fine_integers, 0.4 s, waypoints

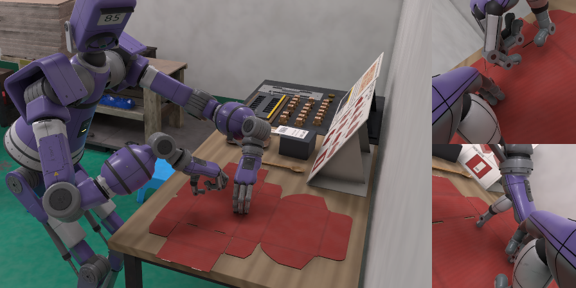R 532 -79 52, 19 10 -98, 86 46 22, 19, tips 17 23 107, 17 69 108, 6 44 74, -10 40 66. L 608 -25 16, 1 -2 -100, -11 99 -2, 89, tips 15 5 125, 21 -98 125, 4 -99 125, -12 -99 122. Base. Camera 940 -1153 764, -31 85 -43, 93 36 4
53236,-7906,5193,15465,25887,2827,1863,1684,2286,10676,1714,6924,10767,614,4374,7421,-1003,4028,6602,60821,-2497,1639,-1758,31240,-268,8866,1511,495,12452,2099,-9830,12512,403,-9913,12538,-1242,-9925,12158,0,0,0

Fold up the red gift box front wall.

54198,-8161,3372,15305,25598,3540,1128,1713,2807,10653,1714,6424,10766,615,4375,7484,-1003,4027,6664,60729,-2322,309,-1803,31354,26,9068,1576,430,12471,2096,-9835,12509,289,-10425,12625,-1245,-9962,12166,7,0,2
